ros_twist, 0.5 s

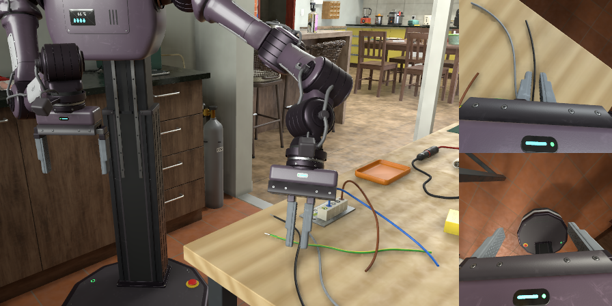R 442 37 921, 0 0 -100, 0 -100 0, 110. L 603 467 857, 46 -11 -88, -24 -97 0, 13. Camera 1215 382 1222, -94 -4 -33, -4 100 0

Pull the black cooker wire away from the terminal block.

right_twist: {linear: {x: 0.000, y: 0.001, z: 0.000}, angular: {x: 0.00, y: 0.00, z: 0.00}}
right_gripper: {position: 0.110}
left_twist: {linear: {x: -0.001, y: 0.001, z: -0.006}, angular: {x: 0.00, y: 0.01, z: 0.00}}
left_gripper: {position: 0.013}
